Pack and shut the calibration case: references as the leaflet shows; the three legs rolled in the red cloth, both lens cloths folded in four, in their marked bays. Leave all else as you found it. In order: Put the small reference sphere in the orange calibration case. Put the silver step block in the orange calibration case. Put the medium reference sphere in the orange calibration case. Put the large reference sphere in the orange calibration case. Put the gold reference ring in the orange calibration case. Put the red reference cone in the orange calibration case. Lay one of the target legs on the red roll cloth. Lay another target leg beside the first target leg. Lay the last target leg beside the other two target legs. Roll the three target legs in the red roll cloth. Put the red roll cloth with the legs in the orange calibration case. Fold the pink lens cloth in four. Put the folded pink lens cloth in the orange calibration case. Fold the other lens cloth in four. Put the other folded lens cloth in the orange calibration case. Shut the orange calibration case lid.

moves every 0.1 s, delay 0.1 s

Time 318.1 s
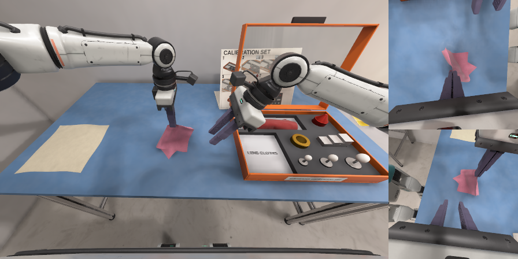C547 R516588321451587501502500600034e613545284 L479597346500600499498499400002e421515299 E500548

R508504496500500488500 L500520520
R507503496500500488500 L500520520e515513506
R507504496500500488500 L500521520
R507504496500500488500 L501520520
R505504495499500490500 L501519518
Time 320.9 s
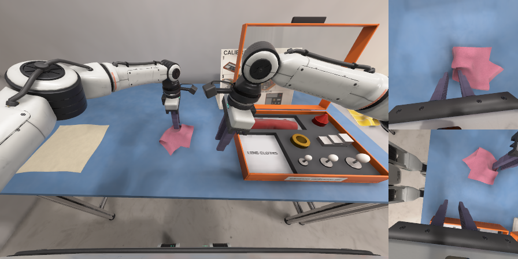C547 R522591317486599500502500600034e602537293 L479616364500600500498500400030e436532304 E500548

hold
L499498500
L499493500500499500500
L499486500500497500500
L498481498500495500500
L497481496500491500500e493485498
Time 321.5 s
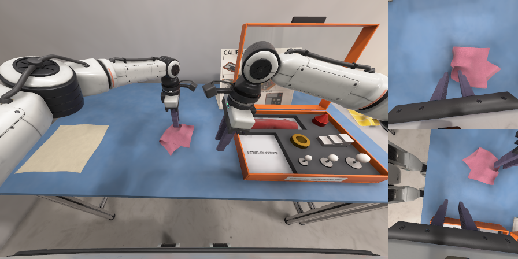C547 R522591317486599500502500600034e602537293 L479612363500600500502500400030e436530304 E500548

L498487493500486500500e493486498
Re501496500 L498491492500483500500e492489498
L497494491500483500500e491490498
L497495491499483500500
L498495491499482500500
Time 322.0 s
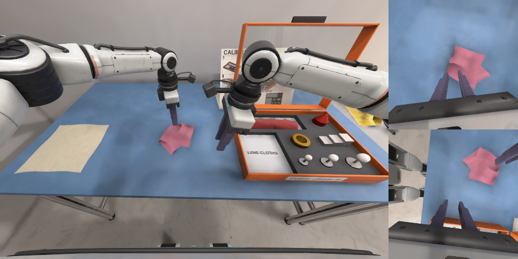C547 R522591317486599500502500600034e602536293 L478606359500600500529500404030e431523303 E500548

L499496490500482500500
L498497490500483500500
L497496491500483500500
L498496491499482500500
L498497491499482500500
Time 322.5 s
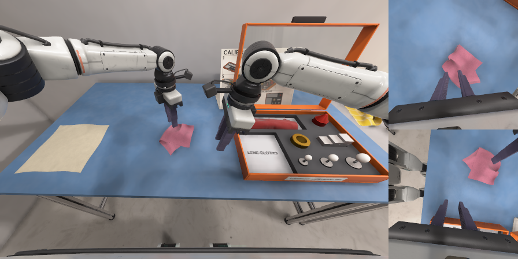C547 R522591317486599500502500600034e602536293 L477603354500600500560500420030e426519301 E500548

L498497490500482500500e495490497
L499497490500483500500e495489496
L499497490500483500500e495492497
L499499490500482500500e495494497
L499499490500482500500e496493497
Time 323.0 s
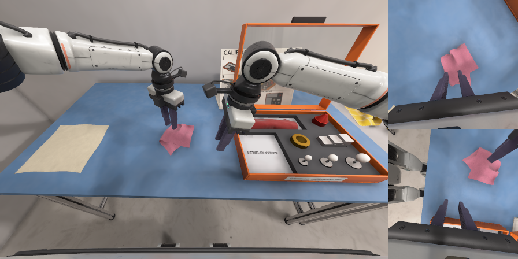C547 R522591317486599500502500600034e602536293 L476602349500600500583500445030e423515299 E500548

L500499490499483500500
L500500490499483499500
L500500490500482500500
L500500490500482500500
L501501489500483500500
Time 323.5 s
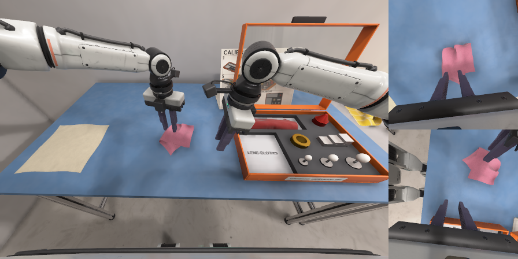C547 R522591317486599500502500600034e602536293 L476602343500600500597500476030e421512298 E500548

L501502490500483500500e499492497
L500502490499482500500e500492497
L501501489499482500500
L501501490500483500500
L501501490500483500500
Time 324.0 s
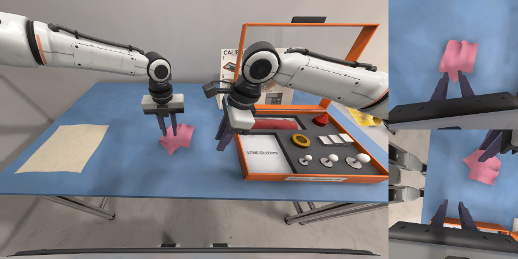C547 R522591317486599500502500600034e602536293 L476603337500600500600500510030e420508296 E500548

L500503490500482500500
L500503490500482500500
L501504490500483500500
L501505490500483500500
L501509491500483500500e497505501
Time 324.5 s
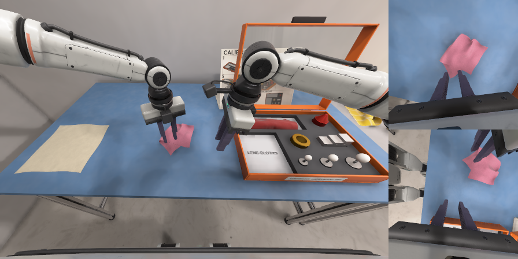C547 R522591317486599500502500600034e602536293 L477604332500600500591500542030e419506295 E500548

L501514494500484499500
L501517495499487499500
L501514497499491500500
L501510498500494500500e500507503
Le498505501
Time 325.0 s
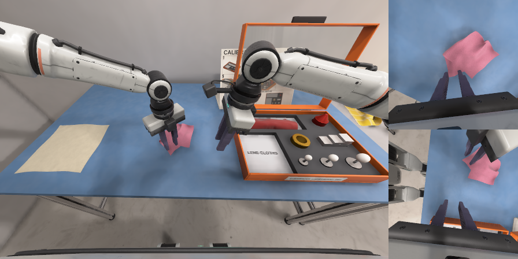C547 R522591317486599500502500600034e602536293 L477612329500600500577500563030e419509296 E500548

L500501500500499500500
hold
hold
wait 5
L500502499
L500504499
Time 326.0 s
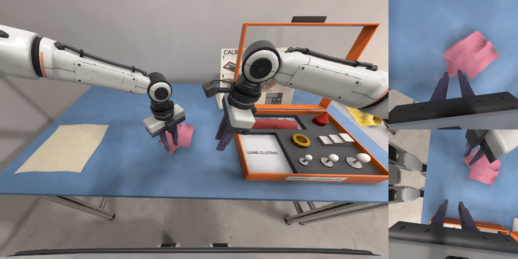C547 R522591317486599500502500600034e602536293 L477612329500600500576500565030e419510297 E500548

L501507498
L502509498
L501509498
L501509499
L501507499
